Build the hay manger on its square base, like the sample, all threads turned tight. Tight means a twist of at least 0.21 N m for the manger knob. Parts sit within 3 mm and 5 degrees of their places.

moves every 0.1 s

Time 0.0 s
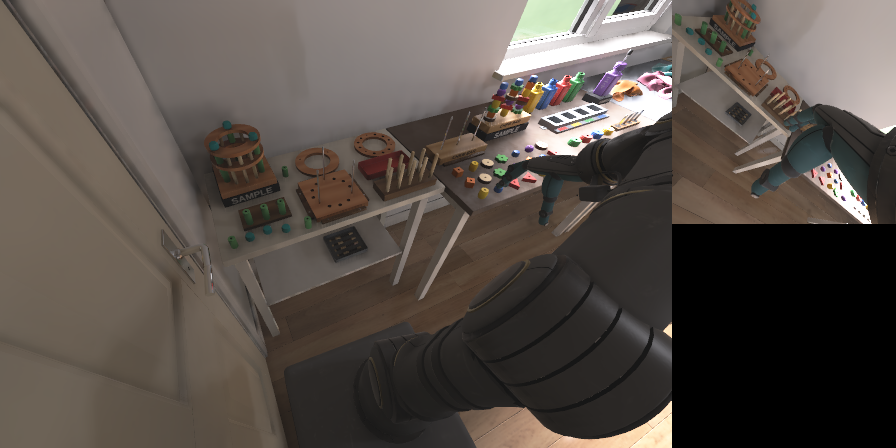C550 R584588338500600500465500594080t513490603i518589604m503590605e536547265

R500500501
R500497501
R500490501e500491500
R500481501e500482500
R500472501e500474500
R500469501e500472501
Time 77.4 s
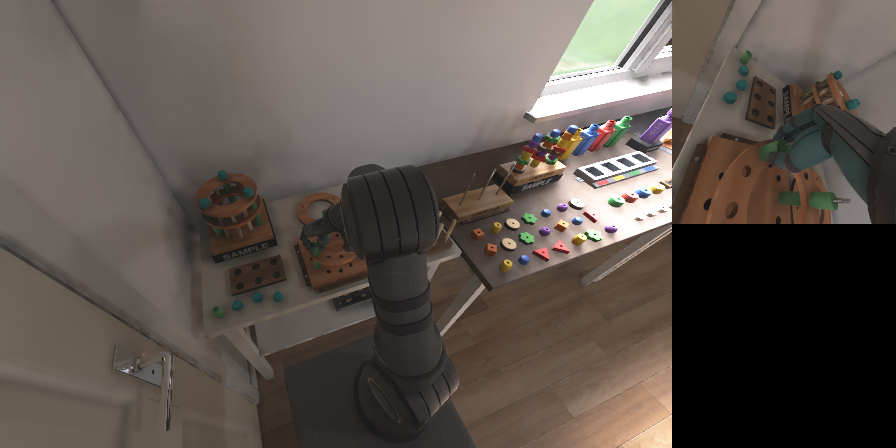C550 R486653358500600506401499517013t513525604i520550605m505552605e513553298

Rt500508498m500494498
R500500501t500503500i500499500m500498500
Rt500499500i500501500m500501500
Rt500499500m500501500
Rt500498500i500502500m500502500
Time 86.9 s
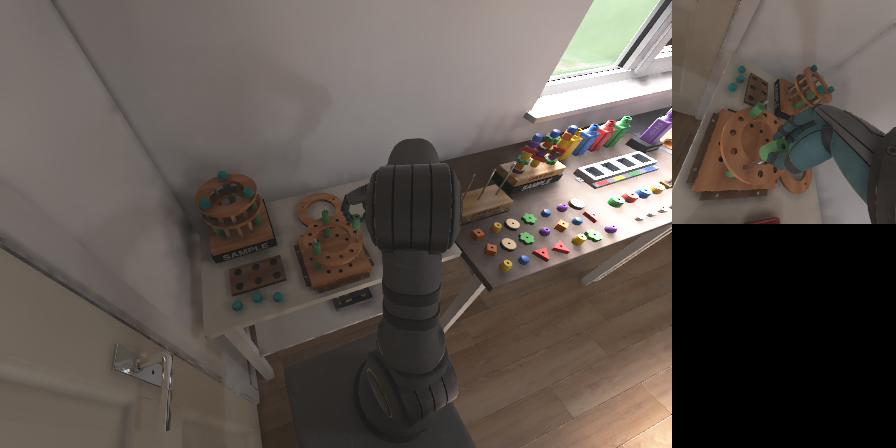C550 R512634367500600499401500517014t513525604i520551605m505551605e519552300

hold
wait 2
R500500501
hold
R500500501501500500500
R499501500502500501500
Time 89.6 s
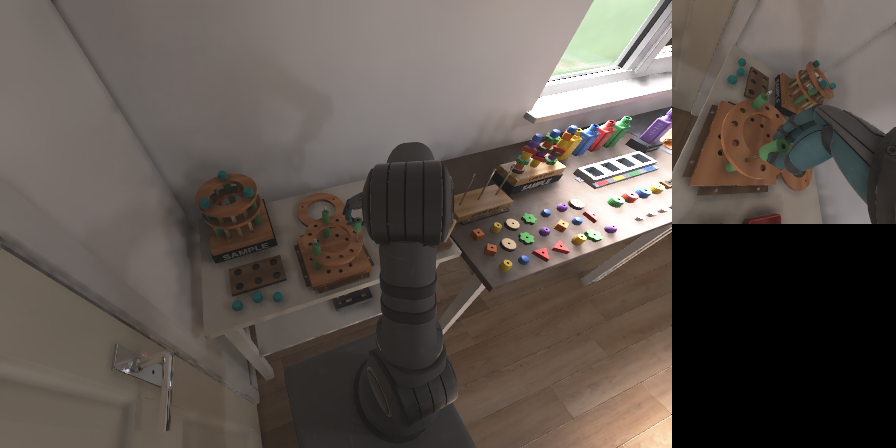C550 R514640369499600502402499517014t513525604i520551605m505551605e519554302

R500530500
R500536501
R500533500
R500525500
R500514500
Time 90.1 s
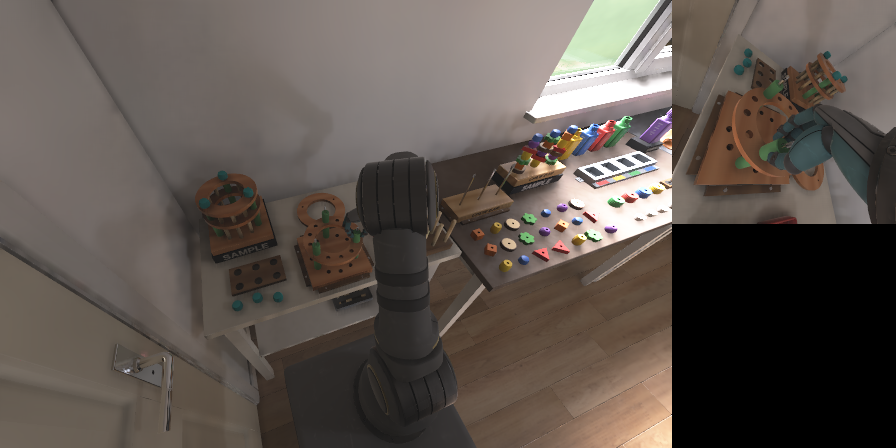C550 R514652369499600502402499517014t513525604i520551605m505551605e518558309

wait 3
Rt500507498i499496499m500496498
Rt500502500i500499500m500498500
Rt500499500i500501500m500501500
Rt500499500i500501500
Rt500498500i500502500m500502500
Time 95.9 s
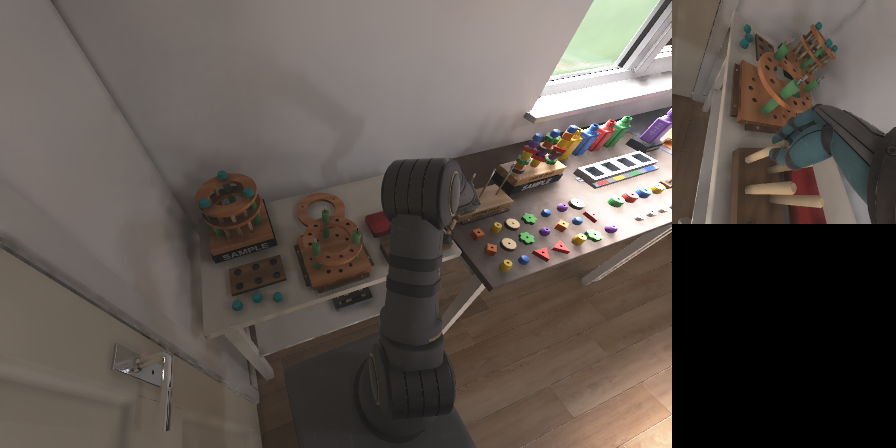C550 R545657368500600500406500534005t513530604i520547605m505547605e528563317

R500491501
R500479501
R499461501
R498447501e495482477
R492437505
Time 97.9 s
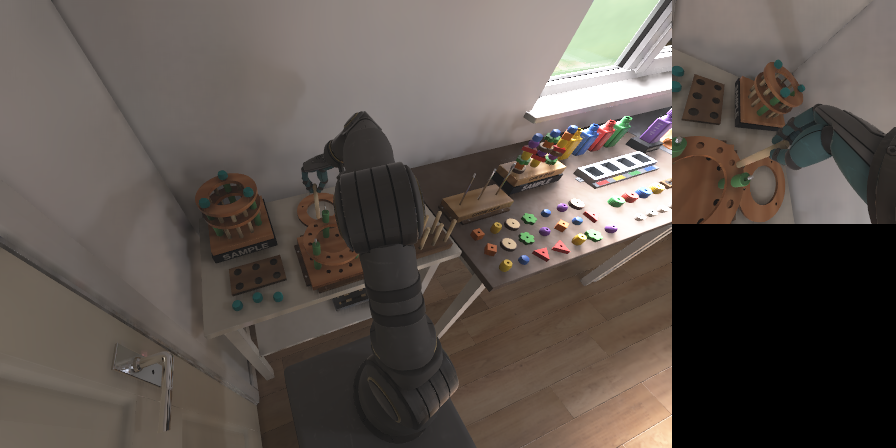C550 R485625384497600503406497534004t512530604i519547605m505547606e511555302

R497521499
R500510500
hold
hold
hold
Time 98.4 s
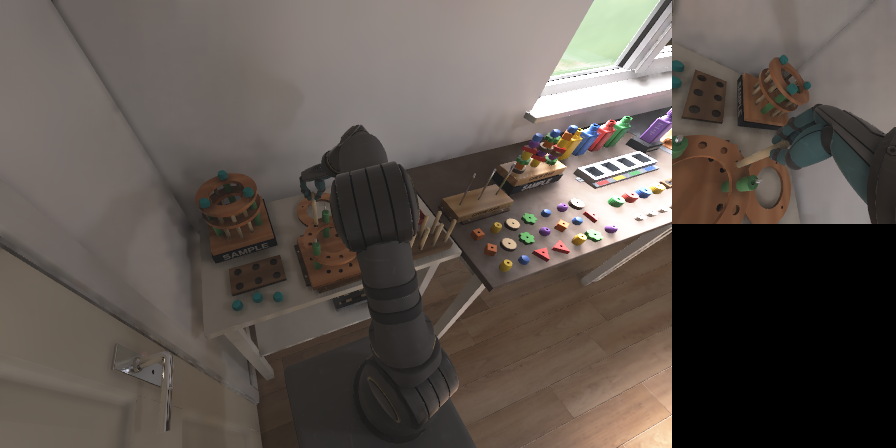C550 R484630384497600503406496534004t512530604i519547605m505547606e510556303

R501501500501500502500
R502502499501500503500
hold
hold
R501501500
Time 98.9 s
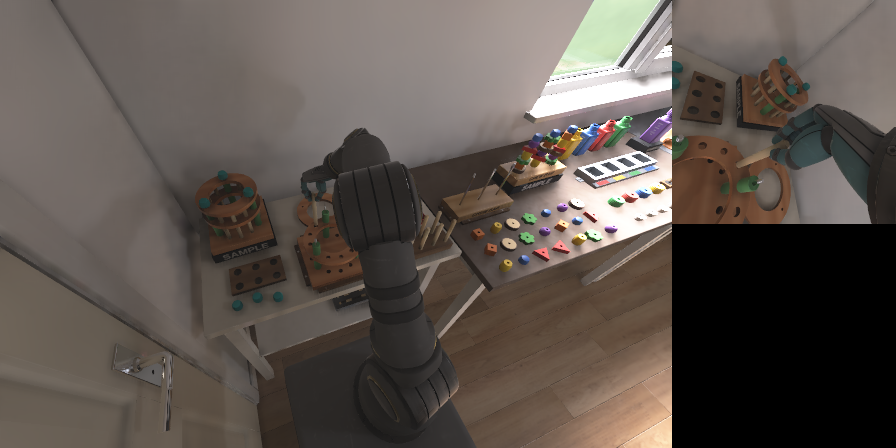C550 R484631383495600504406494534004t512530604i519547605m505547606e511556303

R500502500
R500504500
R500504500
R501504500
R501504500
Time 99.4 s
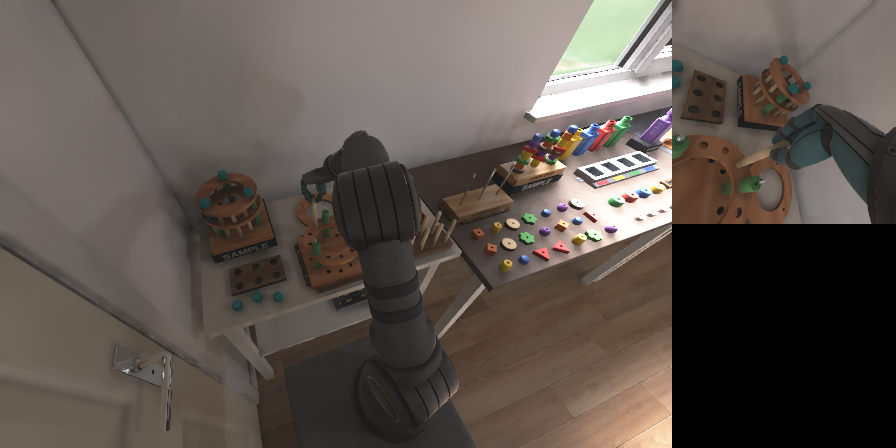C550 R484632383495600504406494534004t512530604i519547605m505547606e511556303

hold
hold
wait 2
R500504501
R500511501
R500523501500500501500
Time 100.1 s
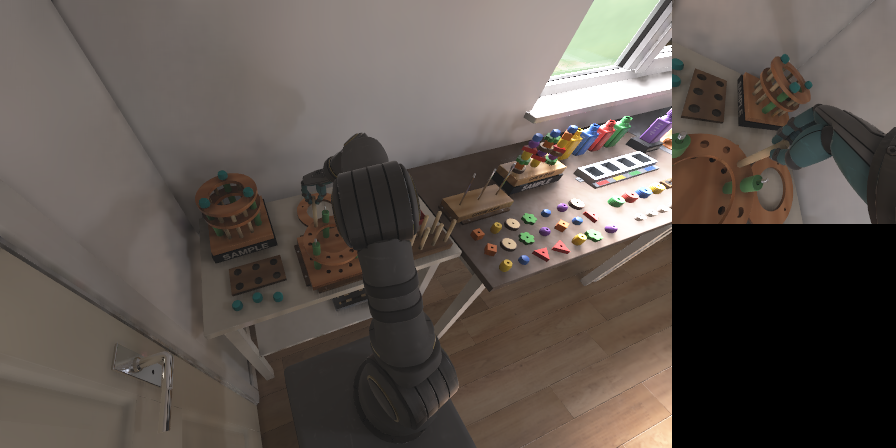C550 R484633383495600504406494534004t512530604i519547605m505547606e511556304

R500533500
R500539500e493512515
R501540500e492513516
R500534500
R501527500
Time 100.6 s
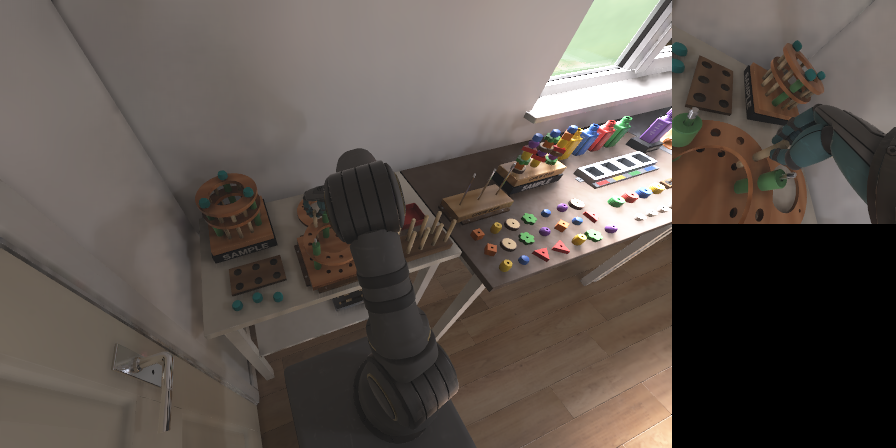C550 R484647383494600504406493534004t512530604i519547605m505547606e508561310

R501520500
R501516500
R500510500
hold
hold
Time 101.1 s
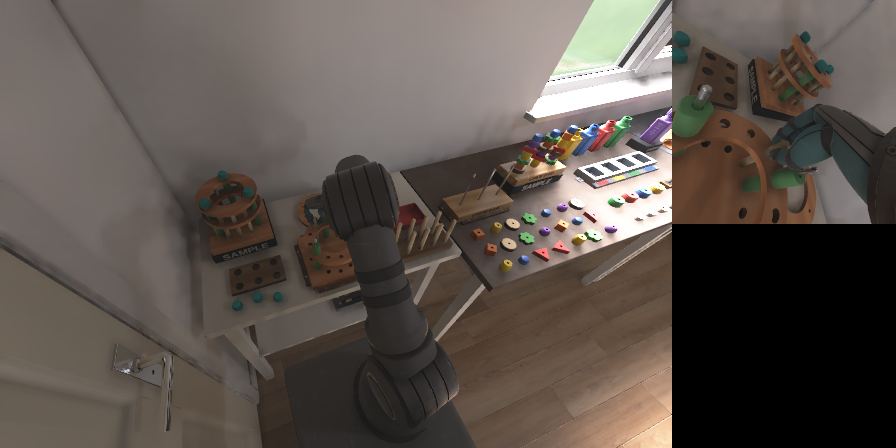C550 R484655383494600504406493534004t512530604i519547605m505547606e508563313

hold
Rt500506498m500496498
Rt500502499i500499499m500498499
Rt500499500i500501500m500501500
Rt500499500i500502500m500502500
Rt500499500i500502500m500502500
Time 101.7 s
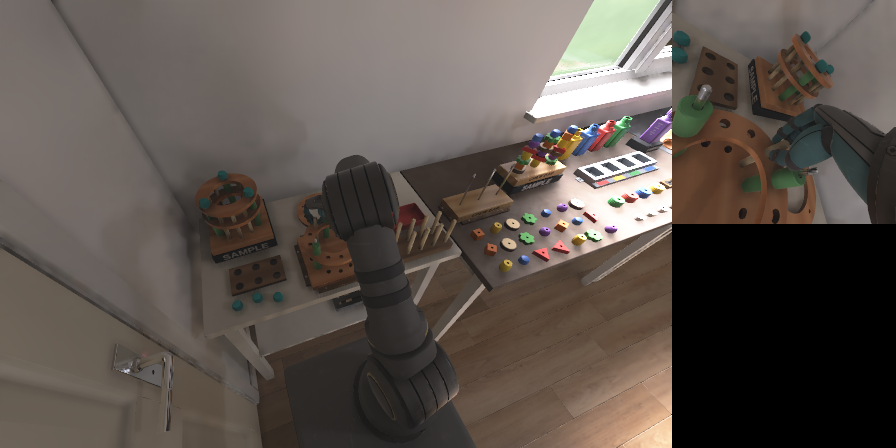C550 R484655383494600504406493534007t512528604i520549605m505549606e508563313

Rt500498500i500503500m500503500
Rt500494500i500506500m500507500
Ri500507500m500507500
hold
Rt501498500
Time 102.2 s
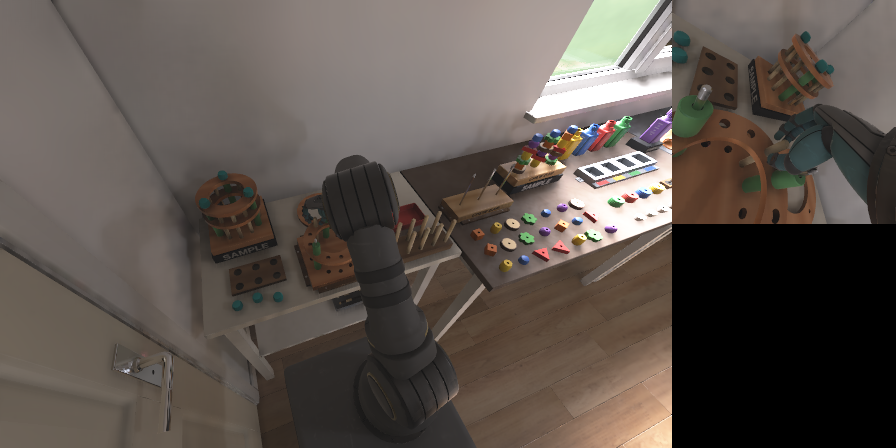C550 R484655383494600504406493534020t512523604i520556605m505556606e508563313

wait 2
Rm500500499
hold
R501498501
R501490501
R502479500
R508463499
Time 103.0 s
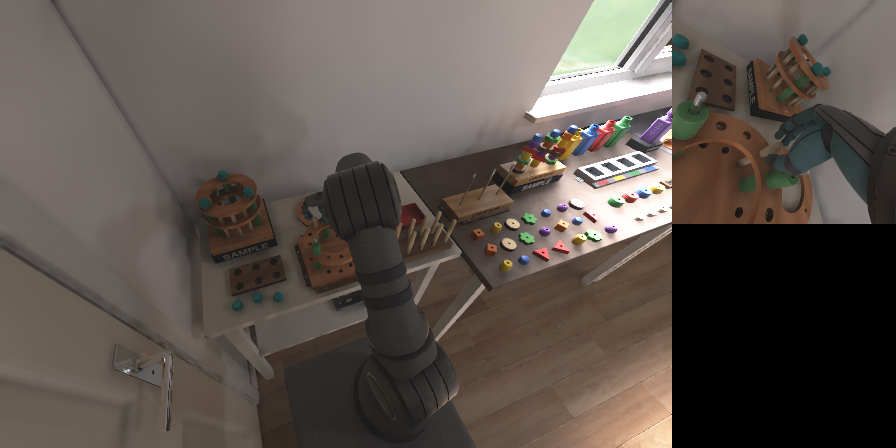C550 R484651383494600504406493534022t513522604i520557605m505557605e508562312

R517453499t500499500i500501500m500501500
R536457499
R553471498499499499500
R566489497499499498500
R571501497498499498500e515503510
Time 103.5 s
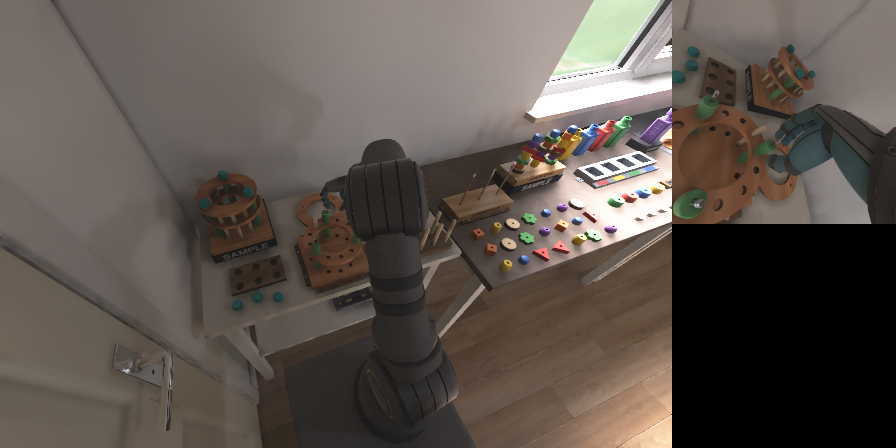C550 R502638383495600504406494534024t513521604i520558605m505558605e514557307

R573508497498500498500e515507515
R573511497498500498500e516511518
R574512497498500498500e519513520
R573512497499500497500e521515521
R569512497
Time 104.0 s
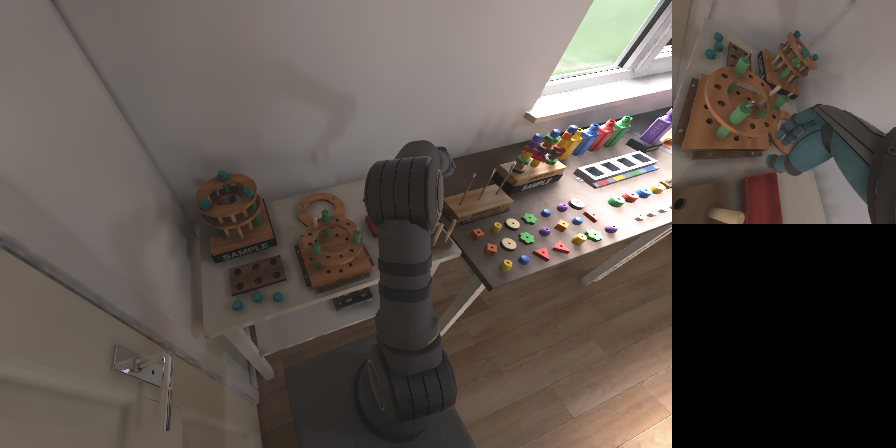C550 R529642382497600502406497534024t513521604i520558605m505558605e521561314

R561511497499499498500
R545513497
R529515498499500499500
R514512499
R505507500
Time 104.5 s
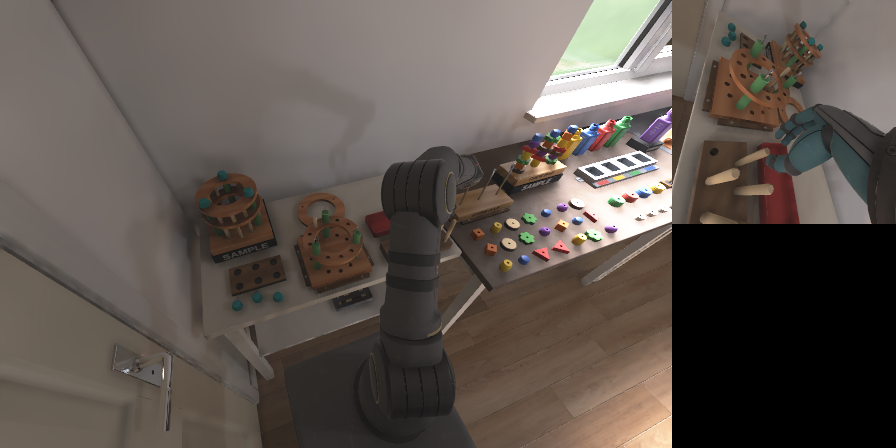C550 R546648381499600501406499533024t513521604i520558605m505558605e528567320

hold
hold
hold
R499504499499500499500t500502500i500498500m500498500
R499510499i500499500m500499500
R499516498t500507499i500497499m500497499
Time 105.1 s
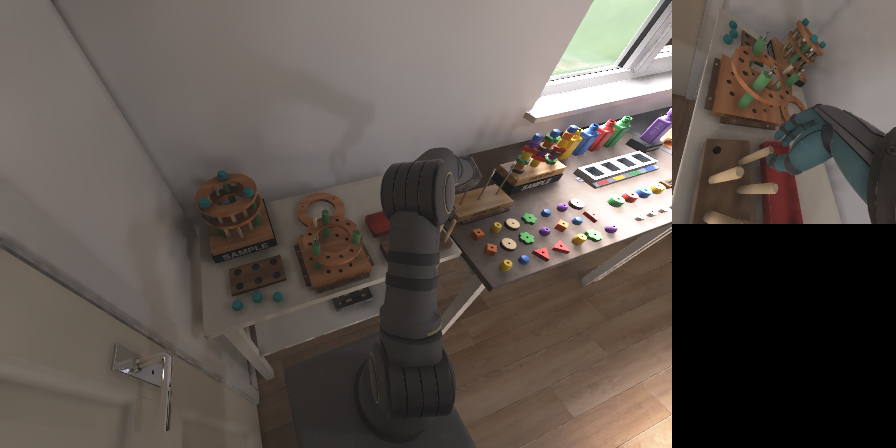C550 R547650380500600500406500533021t513523604i520557605m505556605e528567321

R500520499t500499500i501500500m500501500
R500520499t500503500i500498500m500499500
R500517500t500499501i500500501m500499501
Rt500502500m500499500
R500505500t500506498i500497499m500497499
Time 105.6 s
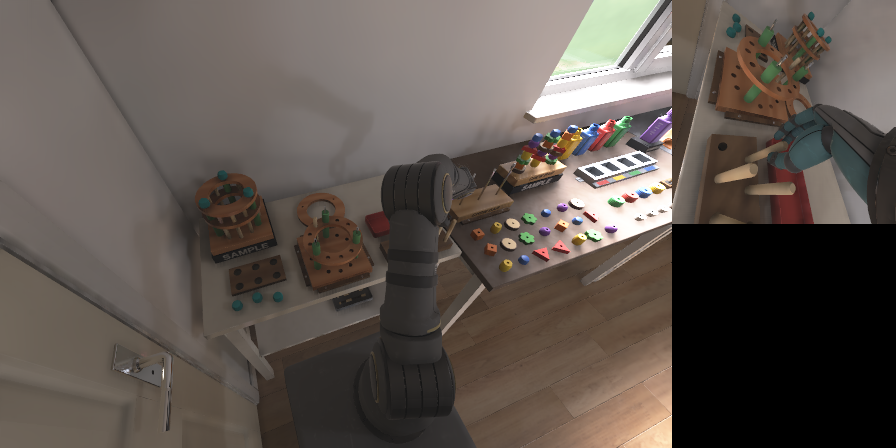C550 R546657380500600500406500533017t513525604i520555606m505555605e529570323

Rt500499500i500499500m500499500
Rt500500501i500497500m500498501
Rt500501501i500496500m500497501
Rt500504500i500495500m500495500
Rt500505500i500495500m500494500
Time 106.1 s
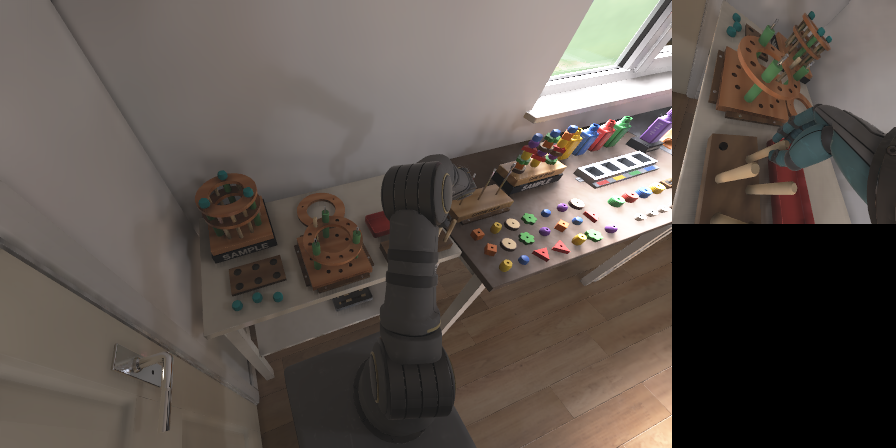C550 R547657380500600500406500534009t513529604i520550605m505550605e529570323

Rt500504500i500495500m500495500
Rt500499500i500495500m500499500
Rt500503499i500499499m500498499
Rt501508498i499498499m500497498
Rt501512496i499498498m500495497
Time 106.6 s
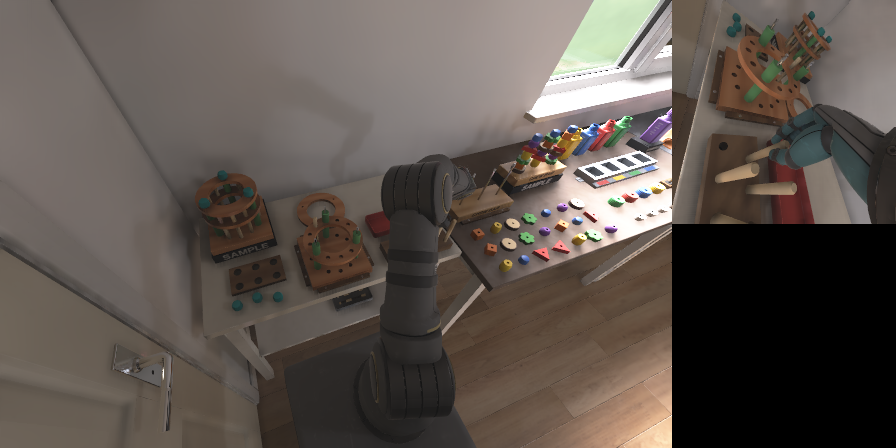C550 R547657380500600500406500534005t513530605i520547605m505548605e529570323

Ri499496499m500495498
hold
Ri499495498
Rm499494497
hold
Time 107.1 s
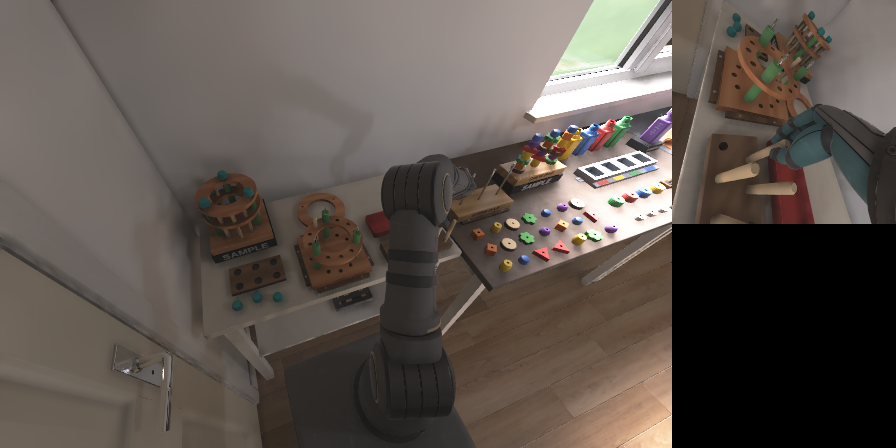C550 R547657380500600500406500534004t513531604i520547605m505548605e529570323

hold
R500491501t501510497
R500481501
R500464501e494487489
R498451500
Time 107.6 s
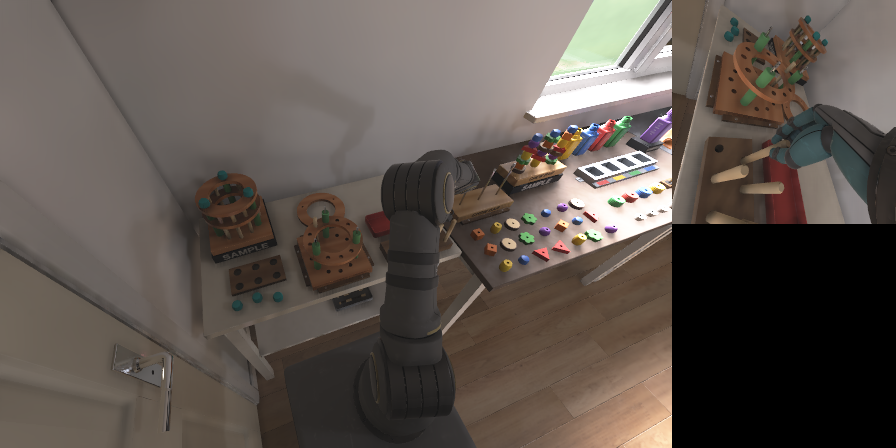C550 R547650380500600500406500534003t513531604i520547605m505548605e529568321

R493441502
R485438504
R470445509
R456457513
R444474516501500501500
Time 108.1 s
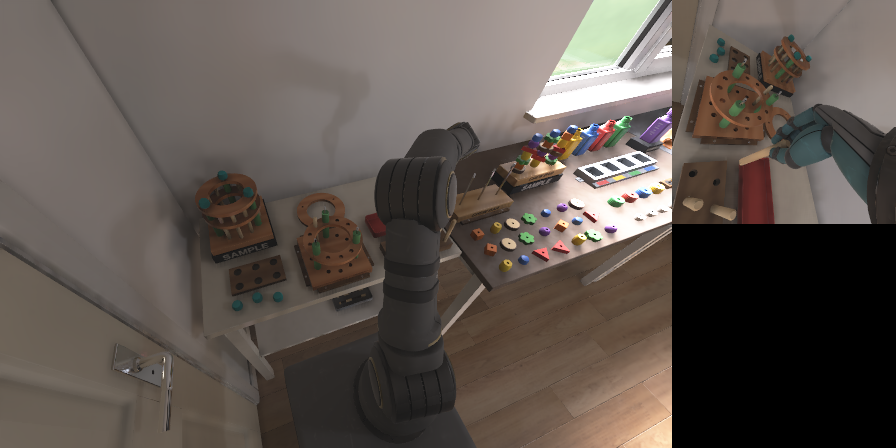C550 R539630383500600500406500534003t513531604i520547605m504548605e525560313

R437487516
R433496512
R431500507501500501500e478495489
R431501499t499510497i499495499e478493484
R431502491501500501500
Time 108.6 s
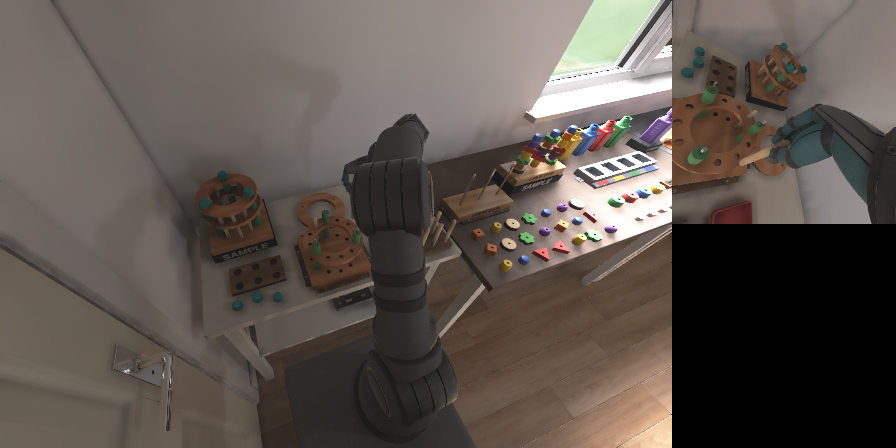C550 R509627386500600501406499534003t513531604i520547605m504548605e517558308

R433502483501500501500
R435502477501500501500
R441501475501500501500
R448502476501500501500
R462507482
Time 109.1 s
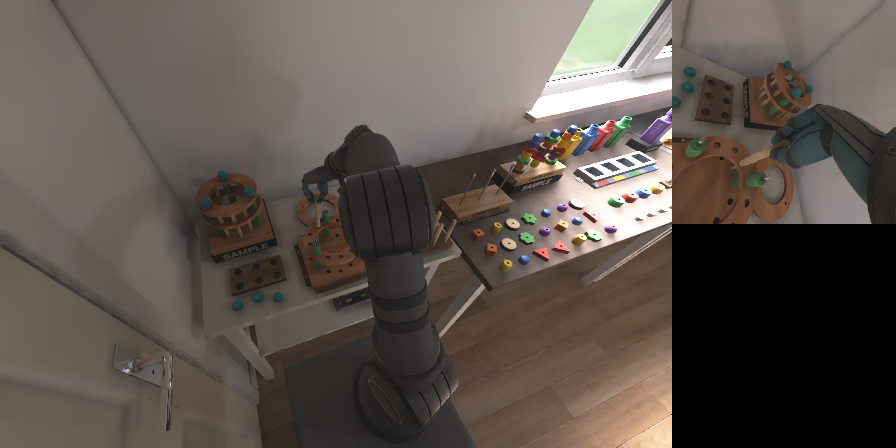C550 R484628377498600503406498534003t512531604i520546605m504548605e513553298

R476511489
R488510495
hold
hold
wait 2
R502501500499500501500
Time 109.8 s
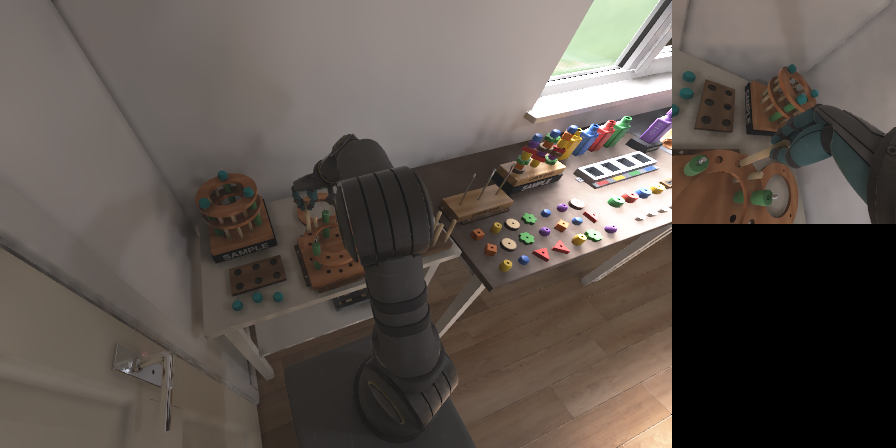C550 R480631375498600503406497534003t512531604i520546605m504548605e512553297

R503501499498500502500
hold
R502501500
R501502500
R501504500
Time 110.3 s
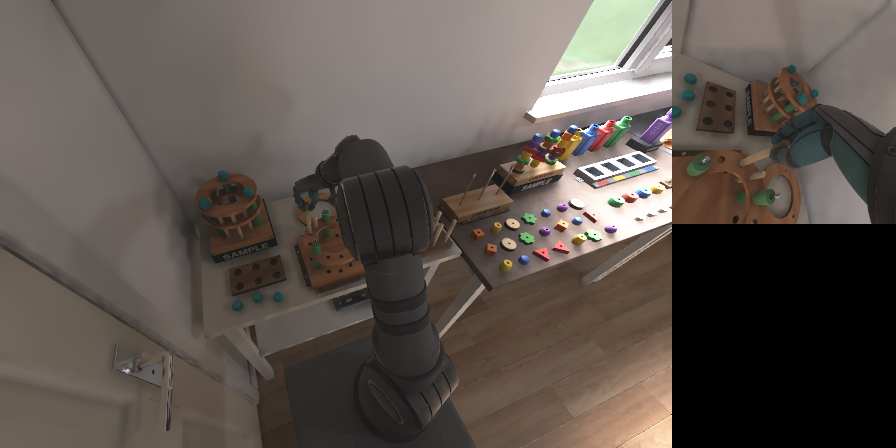C550 R480631375496600501406496534003t512531604i520546605m504548605e512553298

R500505500
R500505501
R500504501
hold
hold
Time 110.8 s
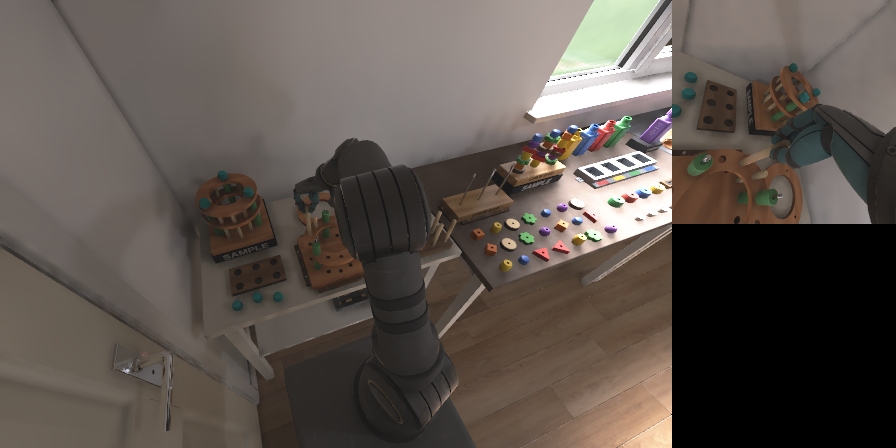C550 R480633375496600501406496534003t512531604i520546605m504548605e512553298

hold
R501504500
R501511500
R501523500
R501533500
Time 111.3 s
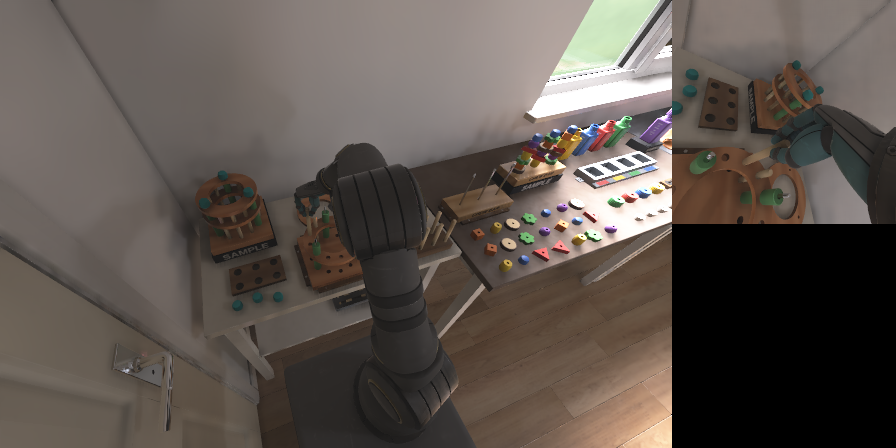C550 R480638375496600501406496534003t512531604i520546605m504548605e511554300

R501539500e488512516
R500541500t501510496i498495498e488513517
R500534500500500499500
R500527500
R501520500
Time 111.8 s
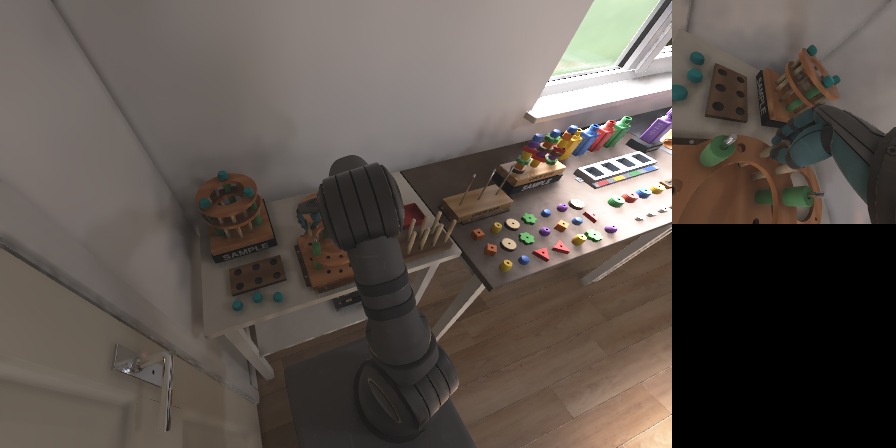C550 R480652375497600501406497534003t512531604i520546605m504548605e507558306

R501516500
R501510500
R501505500
hold
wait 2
Rt500505499i500497499m500497499
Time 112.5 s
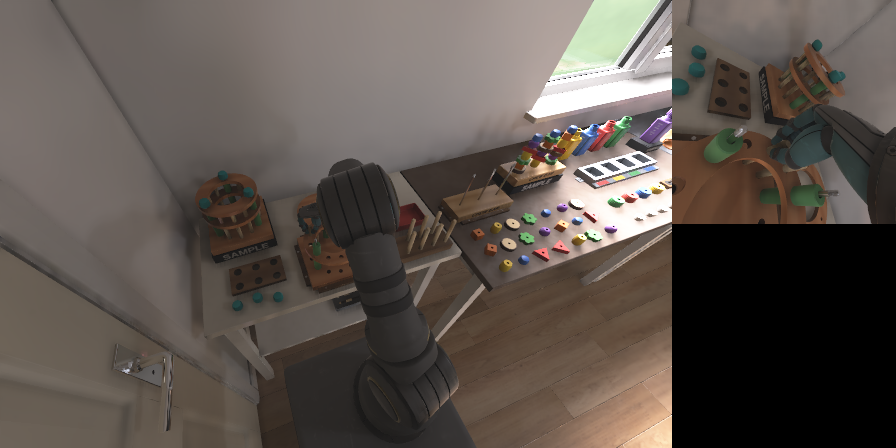C550 R481655375497600501406497534003t512531604i520546605m504548605e506560308

Rt500499500i500499500m500499500
Ri500501500m500501500
Rt500499500i500502500m500502500
Rt500498500i500502500m500503500
Rt500497500i500503500m500503500
Rt500493500i500509500m500507500
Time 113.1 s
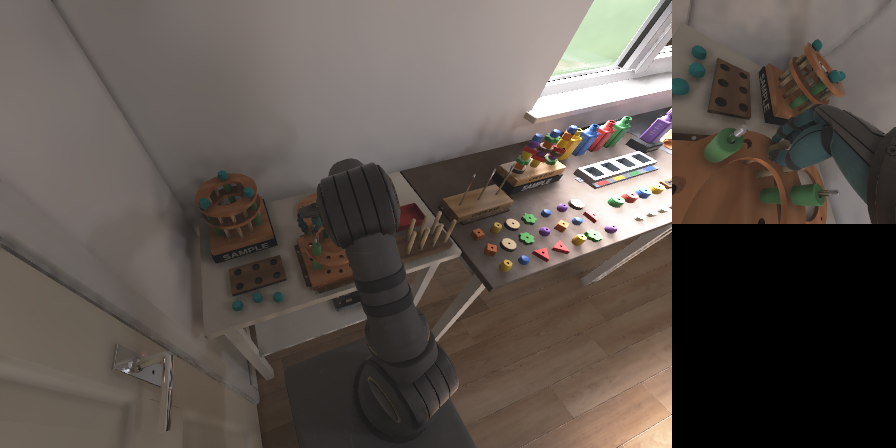C550 R481655375497600501406497534010t512528604i520549606m504551606e506560308

hold
Ri500505500m501504500
Rm501501500
hold
hold
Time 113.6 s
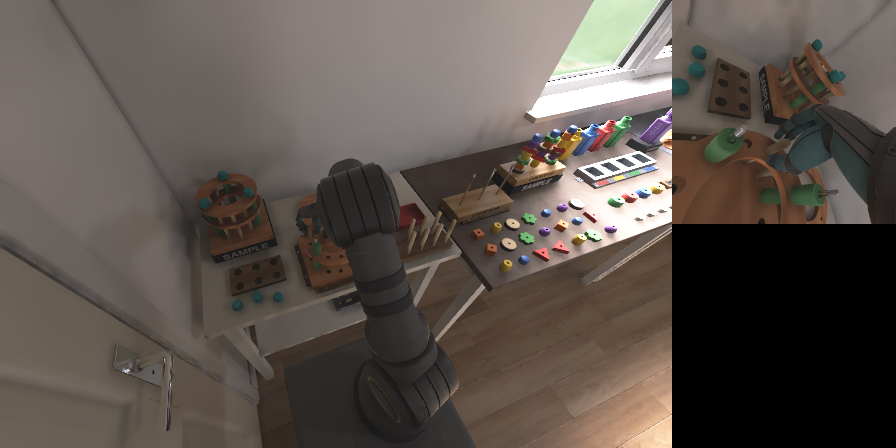C550 R481655375497600501406497534022t512522604i520557606m505557606e506560308

hold
hold
R500495501
R500487501
R502473500
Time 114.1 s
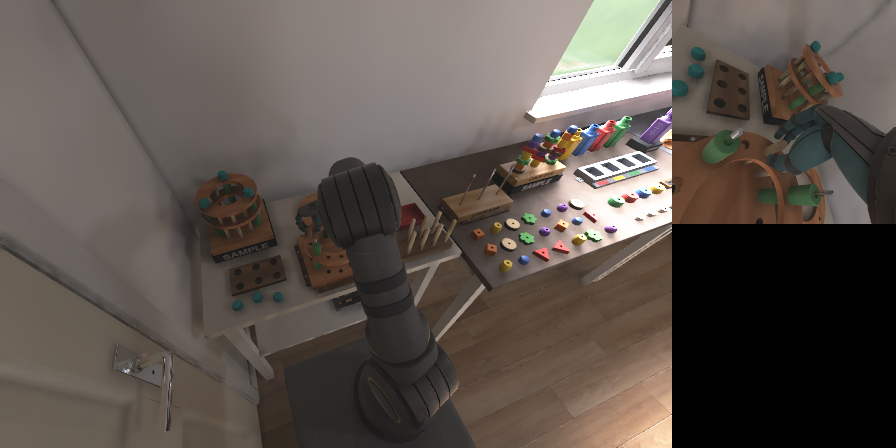C550 R481653375497600501406497534022t512522604i520557606m505557606e507560307

R505458500
R515450499t500499500i500501500m500501500
R529450499
R545462498
R558478498
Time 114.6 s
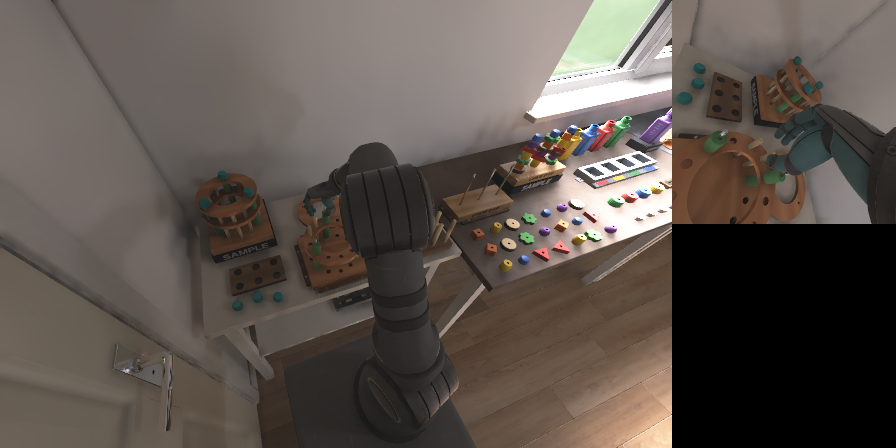C550 R488636375497600501406497534023t512522604i520557606m505558606e513553299

R565494497499500499500
R567505497
R568511497e509506514
R568513497
R569513497499500499500
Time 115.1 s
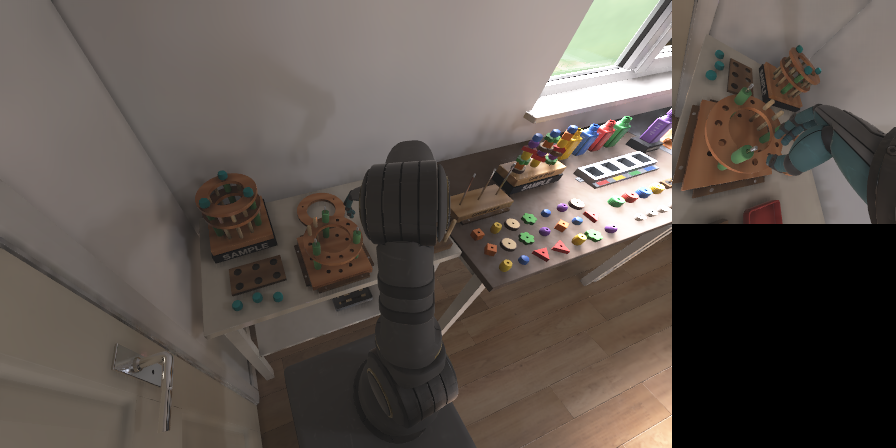C550 R518637373498600501406498534024t512521604i520558606m505558606e518554302

R569513497
R569513497
R568514497500500499500
R565513497
R559512497500500498500
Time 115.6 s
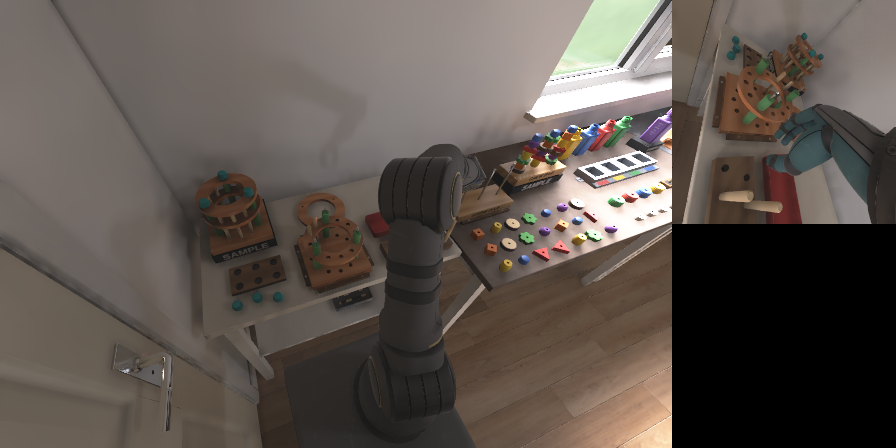C550 R545643372499600500406499534024t512521604i520558606m505558606e526560312

R547513498
R531515499e511515517
R517514499
hold
R502504500
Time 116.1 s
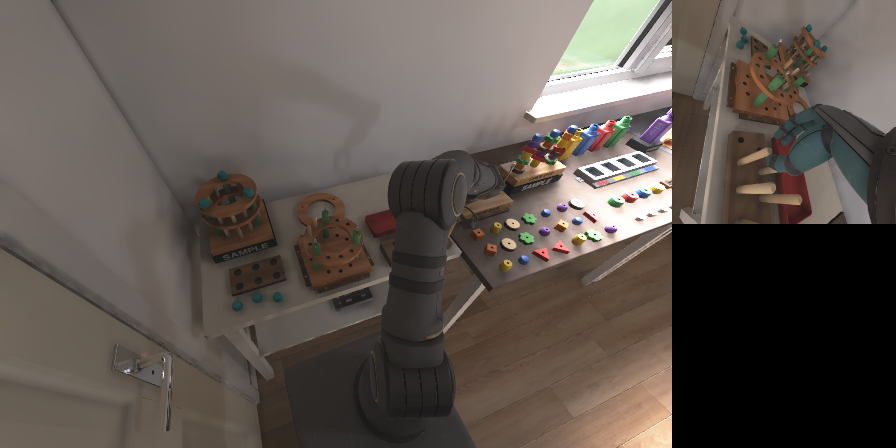C550 R556648371500600500406500534024t512521604i520558606m505558606e531565319

hold
hold
hold
R500505500t501501500i500498500m500499500
R499510500t501506499i499496499m500497499
R499517500t500501500i500499500m500499500
